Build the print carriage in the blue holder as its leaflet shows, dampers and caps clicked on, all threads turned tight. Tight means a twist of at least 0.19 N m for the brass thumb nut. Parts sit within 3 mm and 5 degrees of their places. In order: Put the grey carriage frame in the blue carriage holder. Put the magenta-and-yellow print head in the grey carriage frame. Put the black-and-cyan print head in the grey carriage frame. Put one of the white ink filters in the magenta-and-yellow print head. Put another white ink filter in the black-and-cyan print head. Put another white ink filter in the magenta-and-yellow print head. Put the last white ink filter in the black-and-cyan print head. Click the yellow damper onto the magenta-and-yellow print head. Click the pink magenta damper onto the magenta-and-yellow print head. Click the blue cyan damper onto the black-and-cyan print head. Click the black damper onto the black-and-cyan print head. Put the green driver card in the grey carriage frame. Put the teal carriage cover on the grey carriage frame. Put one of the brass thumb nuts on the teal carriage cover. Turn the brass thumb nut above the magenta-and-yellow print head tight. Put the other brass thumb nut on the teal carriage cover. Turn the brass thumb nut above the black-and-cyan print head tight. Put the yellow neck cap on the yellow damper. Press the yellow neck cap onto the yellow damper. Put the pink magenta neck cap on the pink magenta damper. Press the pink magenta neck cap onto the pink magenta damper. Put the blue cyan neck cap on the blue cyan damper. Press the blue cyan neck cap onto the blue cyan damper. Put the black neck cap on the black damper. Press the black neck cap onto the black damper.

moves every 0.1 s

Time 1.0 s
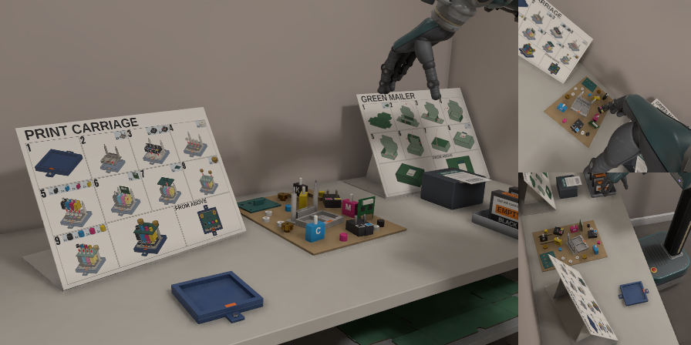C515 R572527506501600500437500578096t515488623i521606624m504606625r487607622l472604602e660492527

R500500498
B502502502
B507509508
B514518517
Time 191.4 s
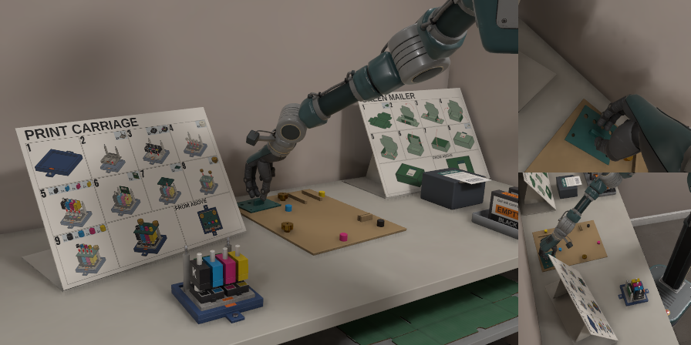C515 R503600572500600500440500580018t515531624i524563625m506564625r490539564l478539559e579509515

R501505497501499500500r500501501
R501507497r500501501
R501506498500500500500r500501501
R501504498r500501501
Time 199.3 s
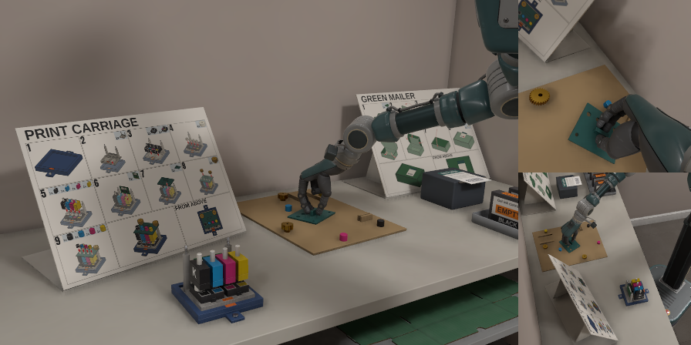C515 R536603554500600500422499562010t514535624i524560625m506559625r491537559l479541553e621523499

R500490499t500499500m500501500r500500502l500500502
R501490499l500499504
R501492499t501499500r500502505
R501494498r500501503l500500503
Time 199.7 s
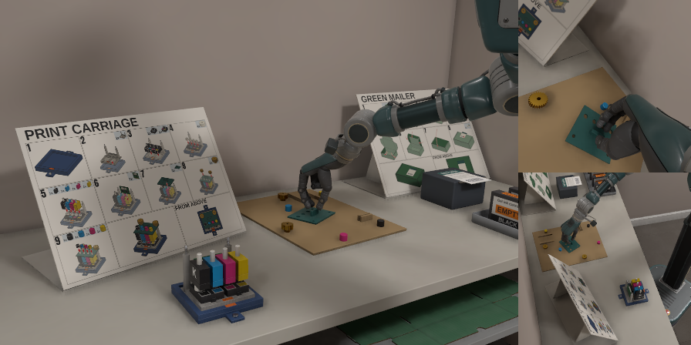C515 R536600554500600501422499562011t514534624i524560625m506560625r491538561l478540556e622521500

Rl500500502
Rr500501501l500500502
Rr499502503l501499502
Rr500501501l500500501
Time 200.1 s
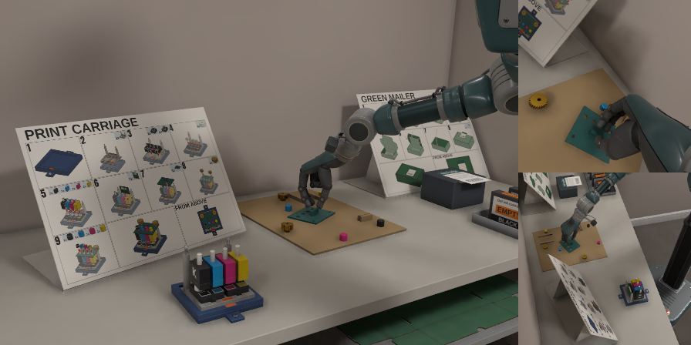C515 R536599554500600501422499562012t515534624i524560625m506560625r490540565l479540559e622521500

Rr500501501l500499501
Rr500500501
R500499498
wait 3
Rt500498501i500503501
Rt499489503i499514503m499493494
Rt500473502i497529502m499482476
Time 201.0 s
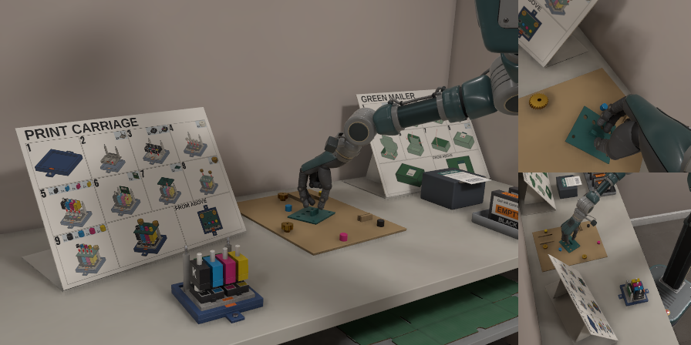C515 R536599554500600501422499562020t514527626i524569628m506556621r490540566l478539560e622521500

Rt500463499i493537498m499483459
Rt500466496i493531495m501492460
Rt500478496i494518496m501500476
Rm501501491
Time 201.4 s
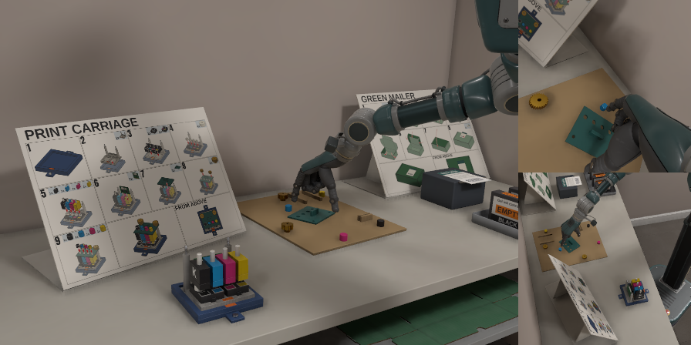C515 R536599554500600501422499562069t515490623i516605624m506543577r490540566l478539560e622521500

Rm500501496
hold
hold
R500495498500504500500t500508502i500492502
R500492499500508500500t500514502i500486502
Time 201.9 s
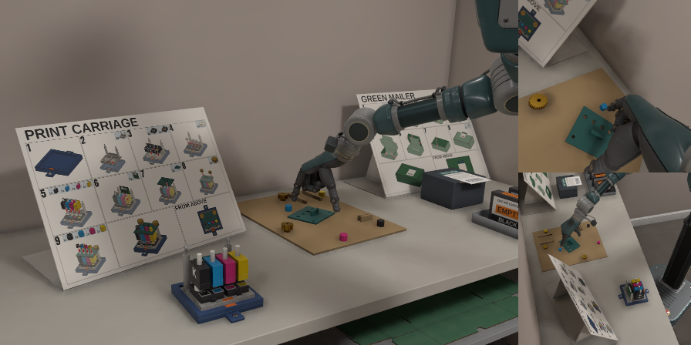C515 R536599554500600501423499564070t515489623i515604624m506544575r490540566l478539560e623522499

R500493498500510500500t500516501i500484501
R501496498500510500500t500512500i500488500
R501498498500510500500t500510500i500489500
R501497499500511500500t500512500i500488500
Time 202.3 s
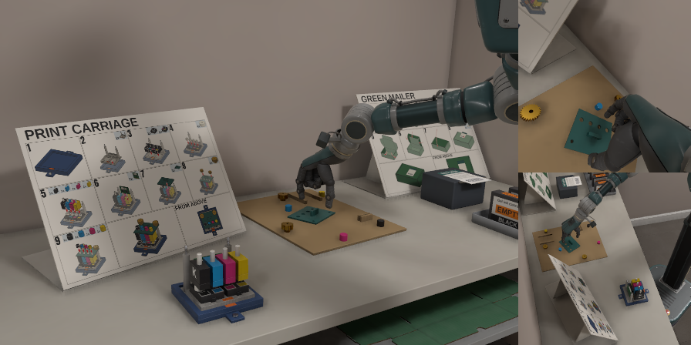C515 R536597554500600500433499574043t515506624i515586625m506544575r490540566l478539560e622525496

R500496498500514500500t500513500i500488500
R500495498500517500500t500503500i500498500m500500499
R500495499500519500500t501507499i501493499m500500497r500501498l501500498
R500496499500520500500t500501500i500498500m501500500r500501500l501500500
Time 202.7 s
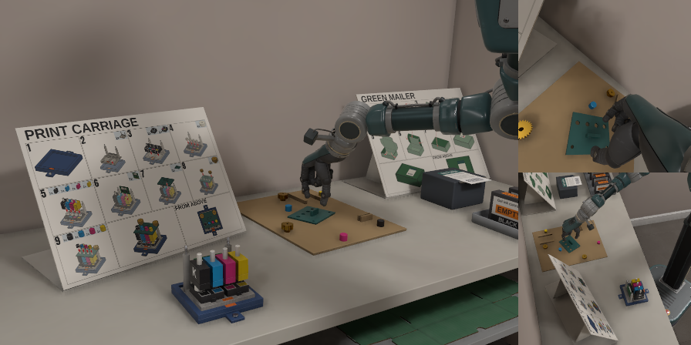C515 R536595554499600500453500588029t515516625i515576625m506544573r490540566l479539559e619532490

R500495499500520500500t500503500m500500501
R501495498501520500500t500503500i500496500m500500501
R501496498501520500500t500501500i499500500m500500501
R500498498500519499500i500501500
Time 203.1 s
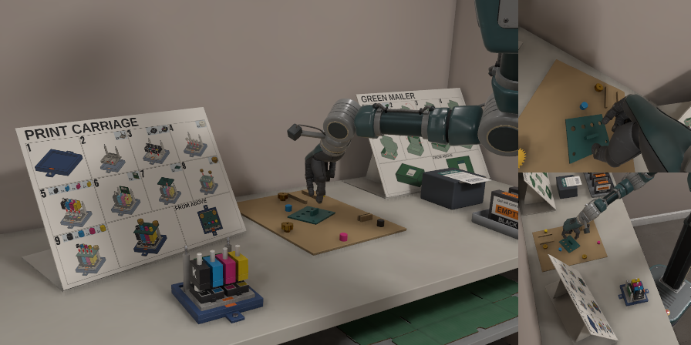C515 R536594554499600500481499598023t515520624i515572625m506544574r490541566l479539560e612538484

R500500499500519499500
R500502499500520500500i500501500
R500504498500520500500
R501504498500520500500
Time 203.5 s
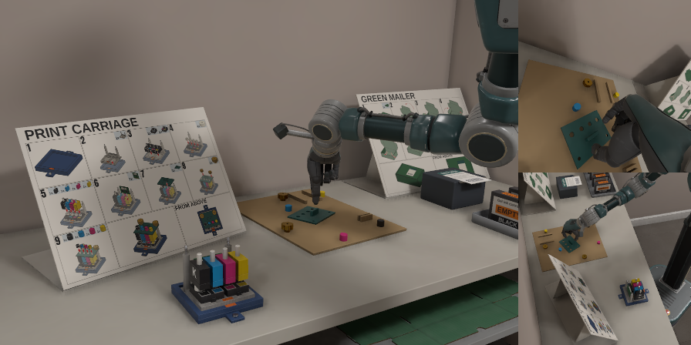C515 R536594554499600500509500600025t515519624i515574625m507544575r490541566l479539560e603542480

R501504499500519500500
R500503499500519500500
R500503499500520499500
R501503498500519499500
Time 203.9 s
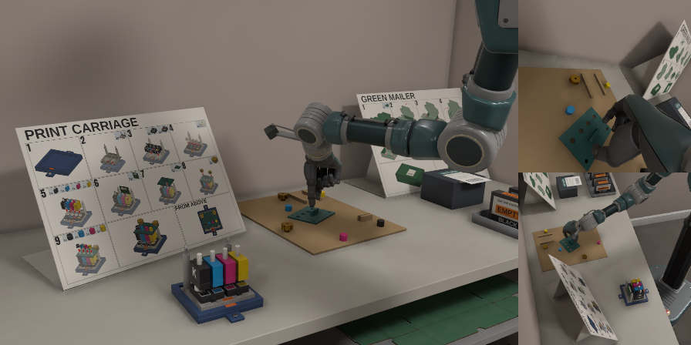C515 R536596554500600500538500593025t515519624i515574625m507544575r490541566l479539560e593543478

R501503499501516500500
R501502499501512500500
R500501499500511500500
R500502498500510500500
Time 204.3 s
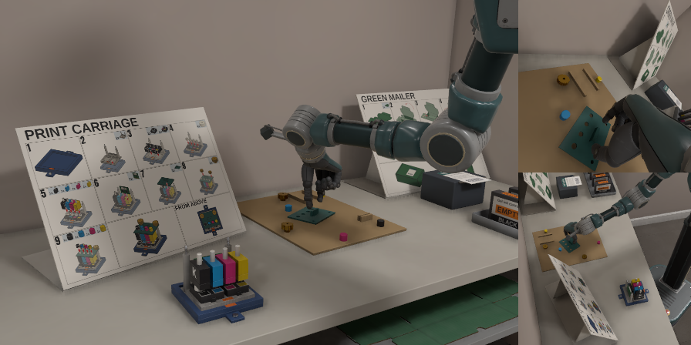C515 R536598554500600500556500583025t515519624i515574625m507544575r490541566l479539560e586543477

R500504498500507500500
R501506498500504500500
R501504499500502500500
hold
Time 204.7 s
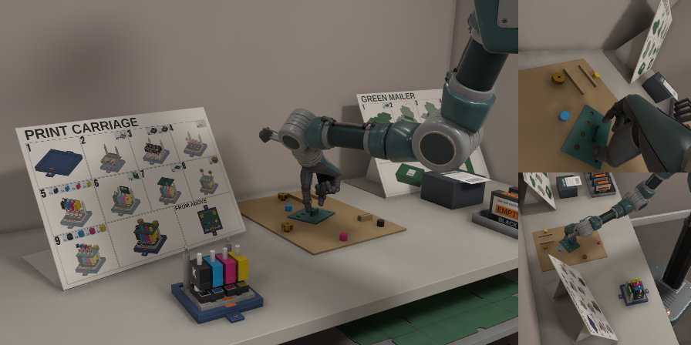C515 R536600554500600500562500579025t515519624i515574625m507544575r490541566l479539560e583543477

hold
hold
R501498500500498500500
R502498501500496499500
R502502500
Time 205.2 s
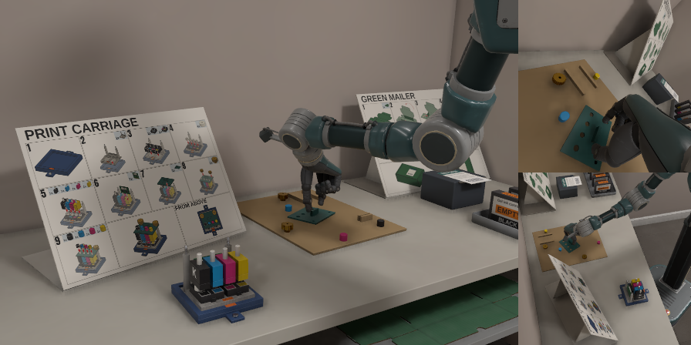C515 R536599554500600500560500580025t515519624i515574625m507544575r490541566l479539560e584543478

R501505499501498500500
R500507498
R500507499500500500500
R500505499
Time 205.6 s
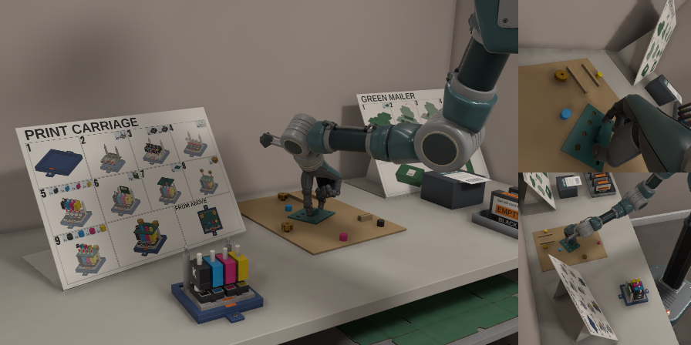C515 R536602554501600501558499581025t515519624i515574625m507544575r490541566l479539560e584543477

R501502499
hold
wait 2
Rt500503500i500497500
Rt500505500i500495500
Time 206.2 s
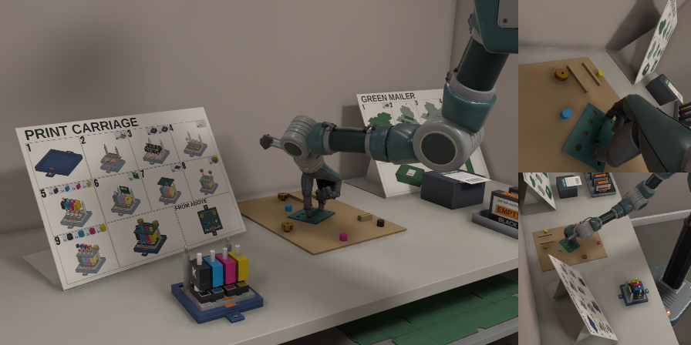C515 R537603554501600500558499581024t515520624i515574625m507544575r490541566l479539560e583543477

Rt500505500i500495500
Rt500505500i500495500
Rt500504500i500495500
Rt500504500i500495500
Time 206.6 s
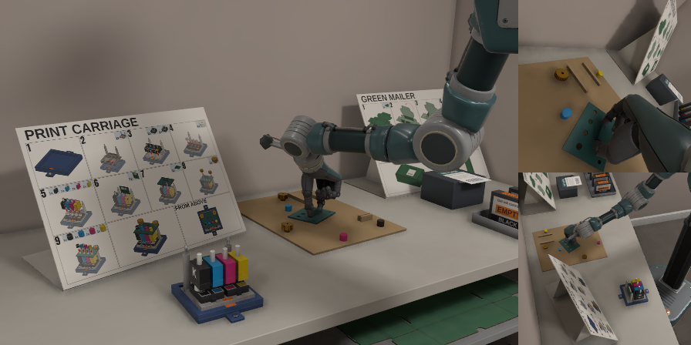C515 R537603554501600500558499581016t515525625i515568626m507544575r490541566l479539560e583543477

Rt500503499i500497499
Rt501511497i502489497m500500498r500500498l500500498
Rt502519494i503482494m500500497r500500497l500500497
Rt502521493i503480493m500500497
Ri503479493m500500497r500500497l501500497
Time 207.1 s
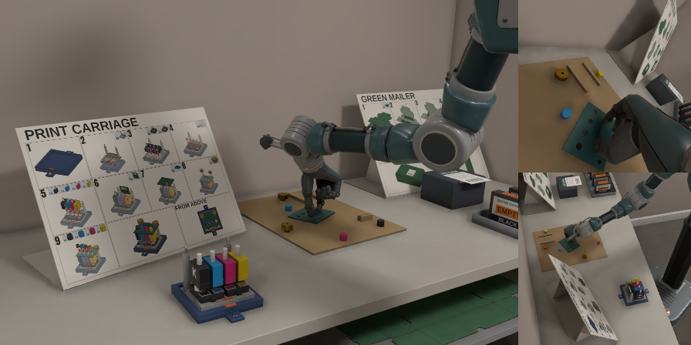C515 R537603554501600500558499581013t515527624i516566625m507544572r490541563l479539557e583543477

Rt501520494m500500497r500500497
Rm500500497l501501498
Rm500500497r500500497l500500498
hold
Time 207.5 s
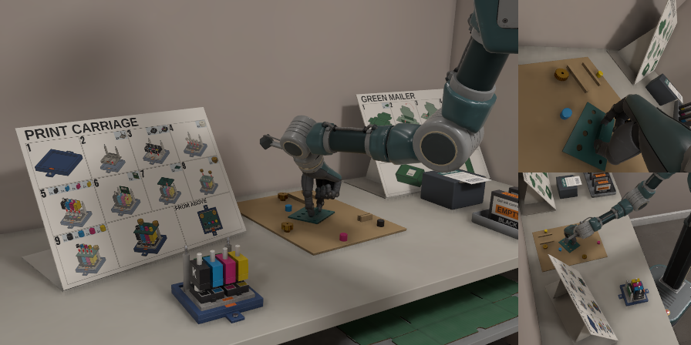C515 R537603554501600500558499581013t515527624i517566625m507544568r490540560l479540554e583543477

Rt503520494m500500497r500497498l500500498
hold
hold
hold
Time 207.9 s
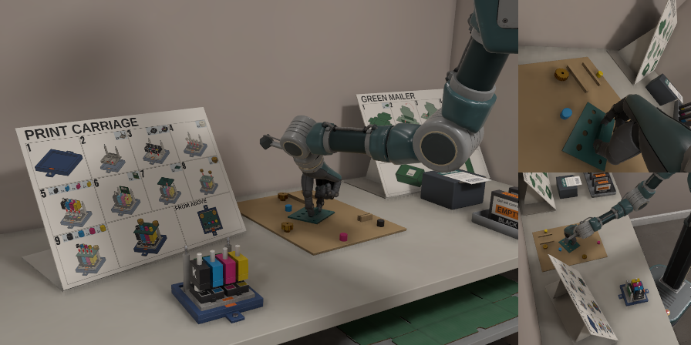C515 R537603554501600500558499581013t515527624i517566625m507544565r491538558l479539553e583543477

Rt502520494
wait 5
R500493498
R498487495500499500500
R494483486500495500500
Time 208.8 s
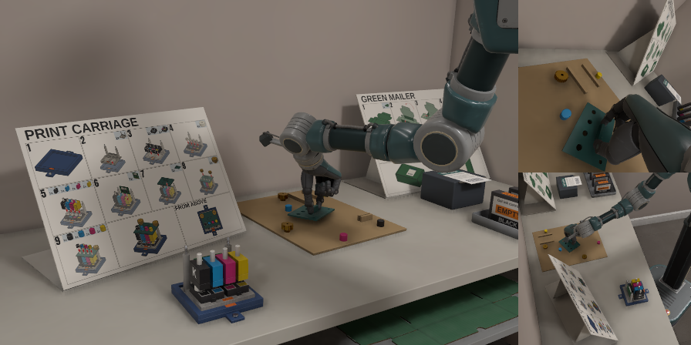C515 R536601554501600500558499581013t515527624i517566625m507544565r491538558l479539552e584543477

R489482477500490500500
R488485473500485500500e516504493
R488488475500482500500
R489490477500481500500
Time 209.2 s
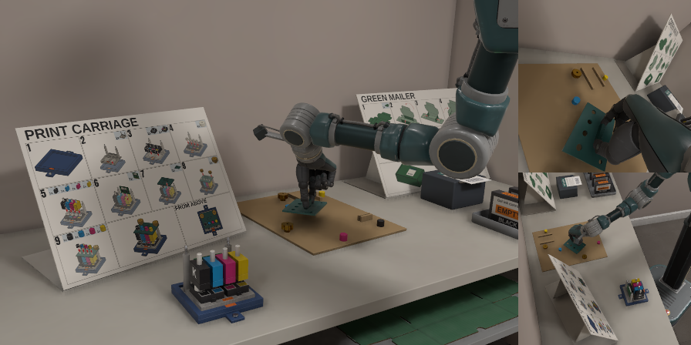C515 R531594544501600501541499591013t515527624i517566625m507544565r491538558l479539552e590545473

R488491477500481500500
R488492476500481500500
R488492476500481500500
R488492476499481500500
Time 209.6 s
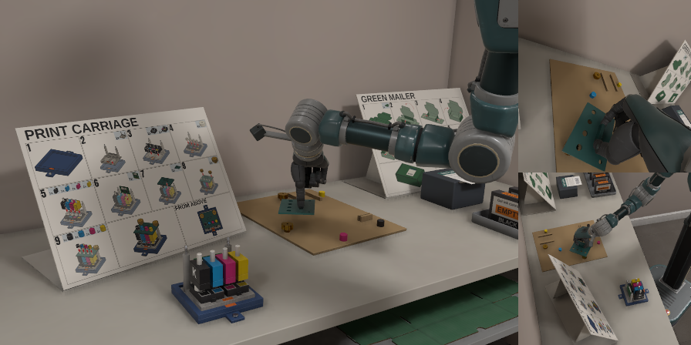C515 R526591535501600501514499599013t515527624i517566625m507544565r491538558l479539552e597546471

R489492477500481500500
R489493477500480501500e516497505
R489493476500480501500
R489493476499481500500
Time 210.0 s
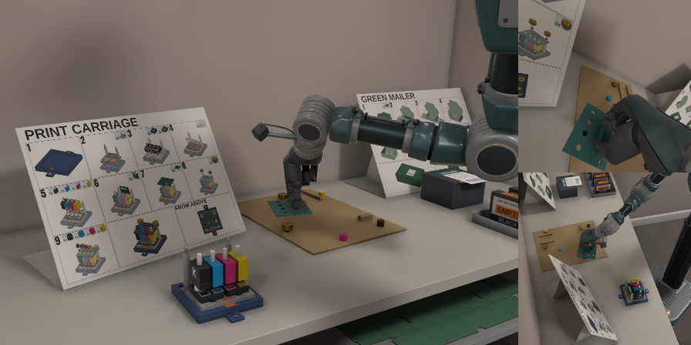C515 R520588525500600501485499599013t515527624i517566625m507544565r491538558l479539552e603545472

R488493476499481500500
R488493477500481500500
R488493476500481500500
R488493476500481500500
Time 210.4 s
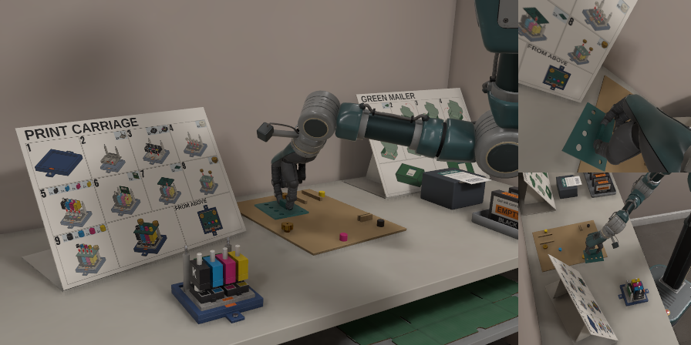C515 R515585516500600500458500591013t515527624i517566625m507544565r491538558l479539552e606544474

R489493476500481500500
R488493476500481501500
R488493476499481501500
R488493476499480500500e502492515
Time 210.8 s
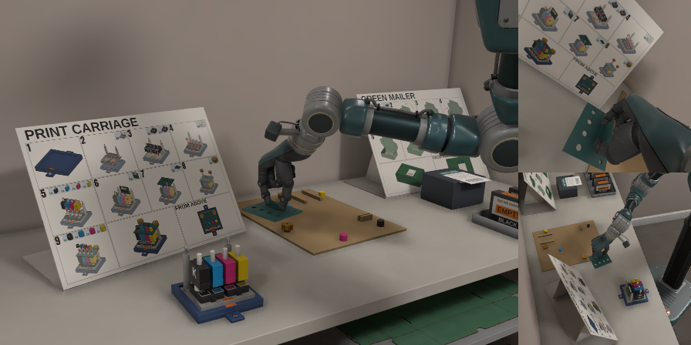C515 R510583506500600500435500576013t515527624i517566625m507544565r491538558l479539552e608542477

R488493476500480500500e501492516
R489492477500481500500
R489493477500481500500
R488493476500481500500
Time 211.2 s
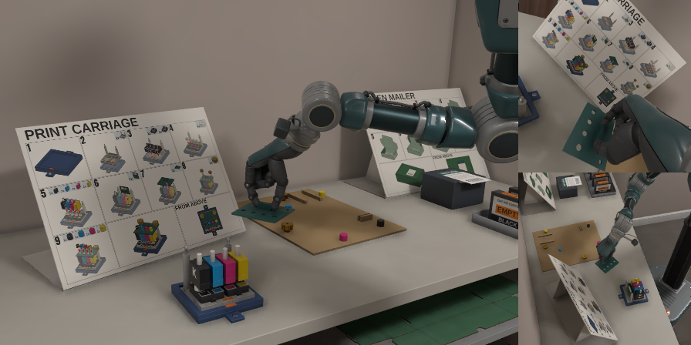C515 R504580497500600501416500554013t515527624i517566625m507544565r491538558l479539552e608539483

R488493476499481500500
R489493476499481500500
R489493476500481501500
R488493476500481501500
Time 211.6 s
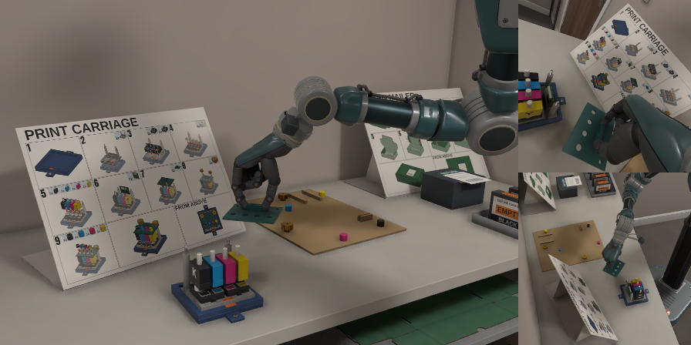C515 R499577487500600500404500528013t515527624i517566625m507544565r491538558l479539552e605537488

R488493476499481500500
R488494476499481500500
R488494476500481500500
R489494476500481500500
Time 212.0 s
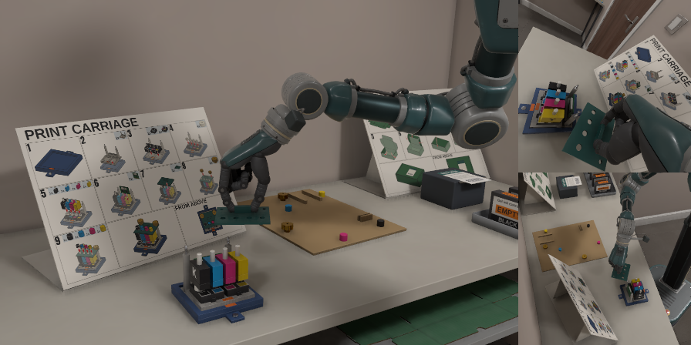C515 R493575477500600500400500500013t515527624i517566625m507544565r491538558l479539552e598535492

R488495476500481500500
R488496476500481500500
R488496475499480501500
R488498473499481500500
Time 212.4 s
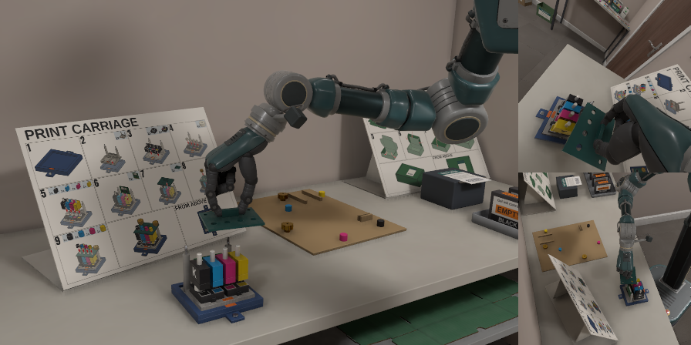C515 R488573467500600500404500472013t515527624i517566625m507544565r491538558l479539552e590534494

R487501473500482500500
R488506475500486500500
R490511479500491500500
R495511487500496500500
